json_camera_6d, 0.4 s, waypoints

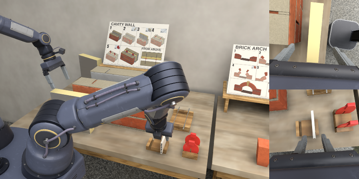R 122 214 1039, 19 56 80, 94 14 -32, 41. L -386 -42 1195, 32 90 31, -35 41 -84, 110. Base. Camera 766, -2 -90 -44
{"right": {"position": [0.122, 0.214, 1.039], "rotation": [0.291, -0.814, 0.503, 0.937, 0.137, -0.320], "gripper": 0.041}, "left": {"position": [-0.386, -0.042, 1.195], "rotation": [0.883, -0.161, -0.441, -0.345, 0.415, -0.842], "gripper": 0.110}, "base": [0.000, 0.000, 0.000]}

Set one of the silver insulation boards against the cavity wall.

{"right": {"position": [0.122, 0.214, 1.039], "rotation": [0.291, -0.814, 0.502, 0.937, 0.137, -0.321], "gripper": 0.041}, "left": {"position": [-0.364, -0.023, 1.196], "rotation": [0.883, -0.162, -0.441, -0.345, 0.415, -0.842], "gripper": 0.076}, "base": [0.000, 0.000, 0.000]}
